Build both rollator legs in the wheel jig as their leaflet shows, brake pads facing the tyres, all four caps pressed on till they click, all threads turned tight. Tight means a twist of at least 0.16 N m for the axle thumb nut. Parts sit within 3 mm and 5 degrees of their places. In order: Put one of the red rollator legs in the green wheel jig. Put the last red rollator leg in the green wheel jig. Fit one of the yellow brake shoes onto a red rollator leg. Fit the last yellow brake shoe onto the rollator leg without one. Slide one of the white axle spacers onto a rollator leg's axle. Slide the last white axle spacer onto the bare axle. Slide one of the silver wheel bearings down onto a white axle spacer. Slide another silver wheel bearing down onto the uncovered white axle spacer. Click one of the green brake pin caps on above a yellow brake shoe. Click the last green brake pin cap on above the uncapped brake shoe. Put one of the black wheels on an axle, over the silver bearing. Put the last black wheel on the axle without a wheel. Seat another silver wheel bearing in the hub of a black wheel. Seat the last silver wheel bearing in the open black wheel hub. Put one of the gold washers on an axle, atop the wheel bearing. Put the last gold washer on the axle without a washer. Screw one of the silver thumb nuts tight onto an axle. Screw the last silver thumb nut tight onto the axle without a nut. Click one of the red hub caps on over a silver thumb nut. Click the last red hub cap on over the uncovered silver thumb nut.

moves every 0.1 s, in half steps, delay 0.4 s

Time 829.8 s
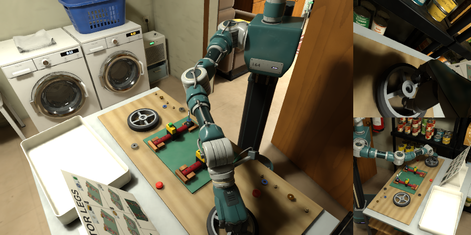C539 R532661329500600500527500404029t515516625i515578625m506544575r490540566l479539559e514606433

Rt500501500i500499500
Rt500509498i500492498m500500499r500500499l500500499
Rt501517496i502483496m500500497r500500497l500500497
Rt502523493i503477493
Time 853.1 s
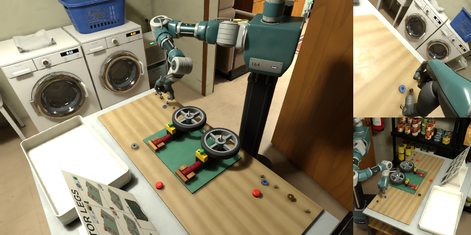C539 R479653481501600500425500566025t516518607i517573607m506544574r490540565l479539559e479589541

hold
hold
hold
R504510499t501504500i501495500
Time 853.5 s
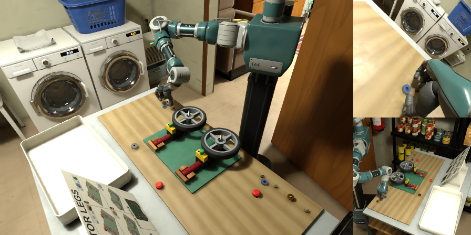C539 R478665484500600501430500572025t516519606i516574608m506544575r490540566l479539559e479590541

R504522499500502500500
R504524499t500504500i500495500
R504520499t500502500i500495500
R504514501t500503500i500495500
R502508501i500495500
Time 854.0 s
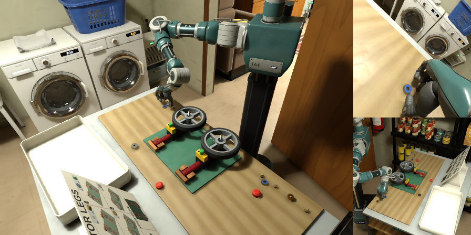C539 R478666484500600501430500572024t516520606i517574608m506544575r490540566l479539559e479590540

Rt500503500i500495500
Rt500503500i500496500
Rt500504500i500496501
Rt501504500i501496501
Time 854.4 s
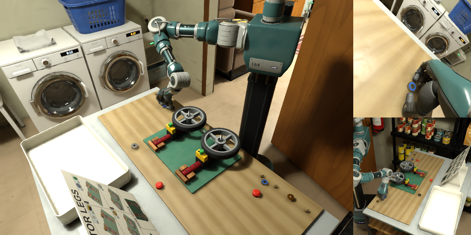C539 R478671484500600501431500572016t517524606i517567608m506544575r490540566l479539559e478590537

Rt501504500i501496501
Rt501503499i501497499m500500499r500500499
Rt500507496i501493496m500500497r500500497l500500497
Rt501511494i502489493
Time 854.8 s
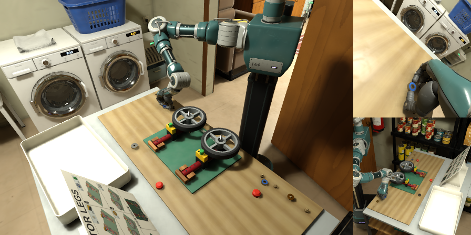C539 R478671484500600501431500572010t517528606i518562607m506543575r490540566l479539559e478590538

Ri502489494m500500497r500500497
R504502499t500511495i502487494m500500497r500500497l501501498
R504500499m500500497r500500497l501501498
R502486499m500500497r500500497l501501498
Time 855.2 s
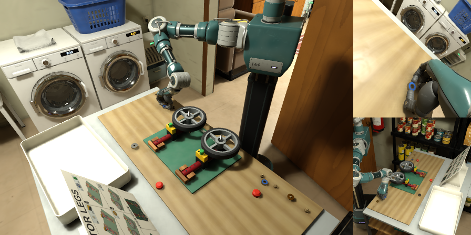C539 R478671484500600501431499572008t518530606i518561607m506544574r490540565l479539559e478590538

R504468499500496500500m500500497r500500497l500500498
R506444492500492500500
R510428485500486500500m500500497r500501497l500500498
R515418467500478500500
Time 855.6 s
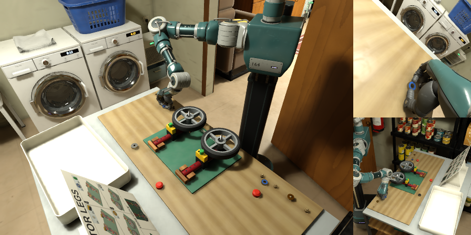C539 R478671484500600501431499572007t518531606i518562608m506544570r490540561l479540555e478590537

R523416448500470500500m500500497l500501498
R532424431500466500500
R540438420500462500500m500501498r499501499
R546452414500462500500
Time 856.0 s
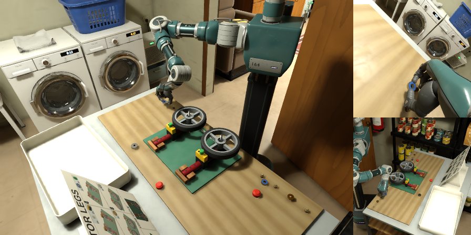C539 R479660482500600501427500568007t518531606i518562608m506544566r490540559l479540553e479590541

R554464412500462500500e479474404
R563476414500464500500r500502499e485474396
R570484418500468500500e494458390
R567492429498474501500e507444394
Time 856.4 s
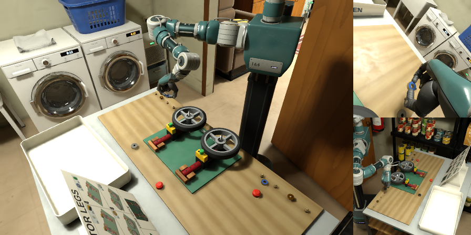C539 R484646471500600500414500552007t518531606i518562608m506544564r490541557l478541551e475585530

R560502441498482499500e514454409
R541514461499490498500e508484440
R525520478i503486492
R510514493
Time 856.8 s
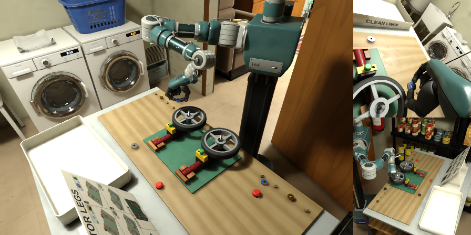C539 R497639451500600501403499524007t518531606i518562608m506545563r490543556l478541551e472578506

hold
hold
hold
R504500499
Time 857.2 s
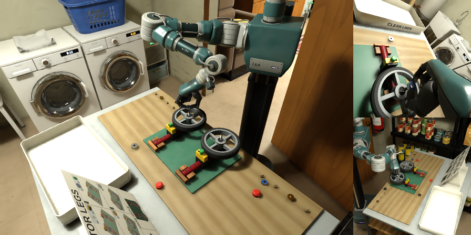C539 R506641442500600501401500515007t518531606i518562608m506545563r490543556l478541551e474572491

R504502501
R503502503498500501500
R503504503
R502508501
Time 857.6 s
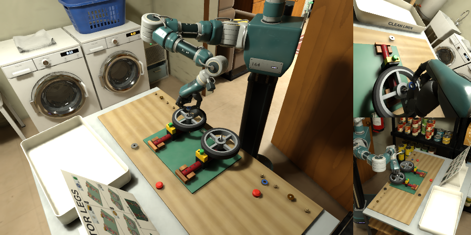C539 R506642441500600501401500515007t518531606i519562608m506545563r490543556l478541551e474572490

R502510501
R502510501
R502510501
R504510501
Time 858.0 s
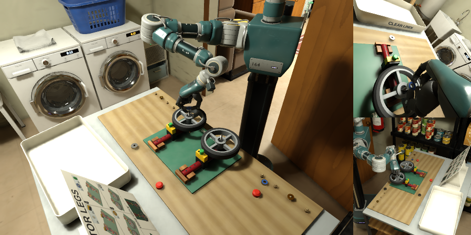C539 R507643441500600500401500515007t518531606i519562608m506545563r490543556l478541551e474573490

R504510499
R502510499
R502510501
R502510501
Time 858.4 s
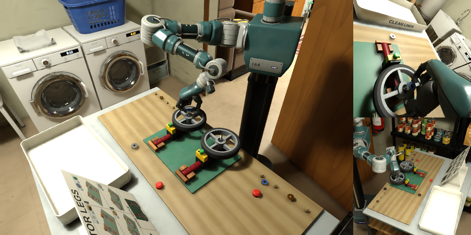C539 R506646441500600500401500515007t518531606i519562608m506545563r490543556l478541551e474574490

R504510499
R504510499
R502510501
R502510501
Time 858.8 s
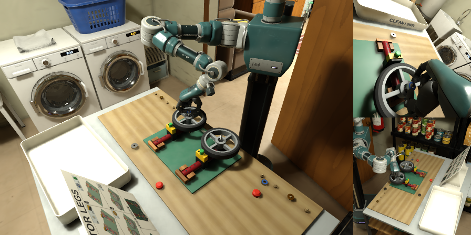C539 R506648441500600500401500515007t518531606i519562608m506545563r490543556l478541551e474575489

R502510501
R504508499
R504504499
hold
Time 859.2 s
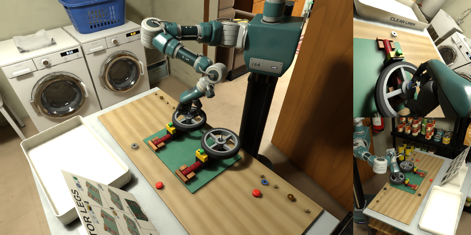C539 R506650441500600500401500515007t518531606i519562608m506545563r490543556l478541551e474577489

hold
Rt500505498i501493497
R502500501t500501500i500499500
R504496499t500499500i500501500
R504494499t500498500i500502500
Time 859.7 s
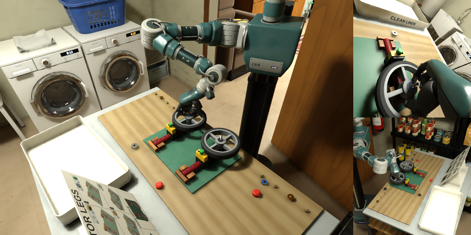C539 R506651441500600500401500515007t518531606i519562608m506545563r490543556l478541551e474578488

R502490499t500497501i500502500
R502488499t500497500i500503500
Ri499504500m500499504r500499502l500499502
R504496501m500500506r500498506l500498505
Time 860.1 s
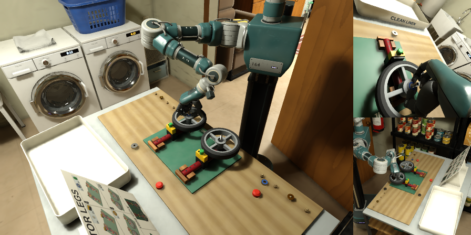C539 R507651441500600500401500515009t518530607i519563608m506545563r490543556l478541551e474577488

Rt499500499m500500507r500499504l500499504
Rm500500506r500497504
Rt500503500i500496500m500499506r500499506l501499505
R502500501t500505500i500494499
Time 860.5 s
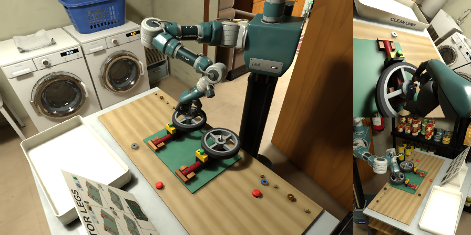C539 R506650441500600500401500515013t518527607i518567608m506544565r490542557l478541552e474577488

R502502501
Ri500497500
R502502499
R502504499t500499500
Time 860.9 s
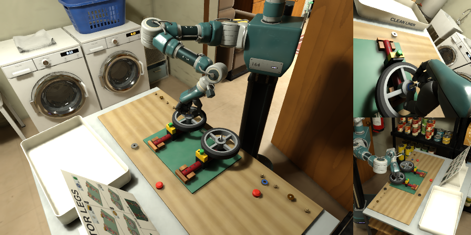C539 R507649441500600500401500515013t517528606i518567608m506544572r490540562l478540556e474577488

R502508501t500500499i500496498m500500499r500500499l500500499
R502510501t501501499i501495498m500500497r500500497l500500498
R502508501t501503499l501500497
R504504501t500501501i500502501m500501501r500500501l500500501
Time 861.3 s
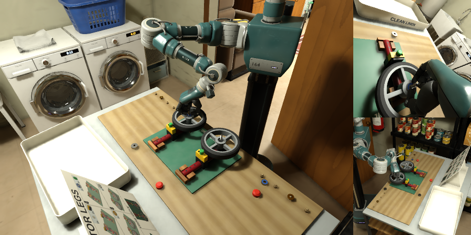C539 R506650441500600500401500515005t517532606i518562608m506543574r490540566l479539560e474577488

Rm500500502
Rt499499501i499504502l500500502
Ri499503502m500500501
Rt499495501i498506502
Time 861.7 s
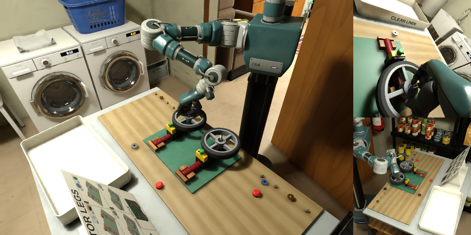C539 R506652441500600500401500515002t518533605i519557606m506543571r490540564l479539558e473578488

R501500502t499490500i498513501
Rt499483501i497519500
R502498501t499483500i497519500
R504494501t499486500e501490502
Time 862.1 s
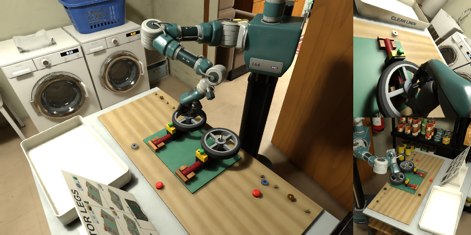C539 R507652441500600500401500515003t517534606i518560607m506543574r490540566l479539560e474578488

R504482501t500496500i500499500
R504470499t501503499i501494500
R512456490501498502500t501505499i501493500
R524448474501496502500e513458473
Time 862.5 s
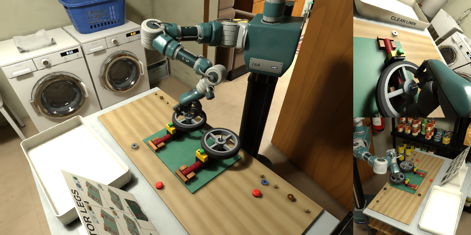C539 R506651441500600500401500515026t516519606i516577608m506543574r490540566l479539560e473578488

R544460450500492500500e528446438
R561476429500490500500e541442411
R569488420500488500500e555454399
R570492418500486500500e553472408
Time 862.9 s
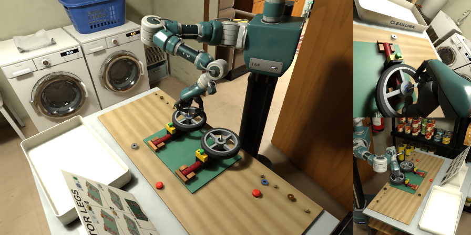C539 R507646440500600500401500515027t517517606i516576608m506543574r490540566l479539560e474574488

R569498420500484500500e553490414
R569502420500482500500
R571504420500480500500
R571508420498480499500
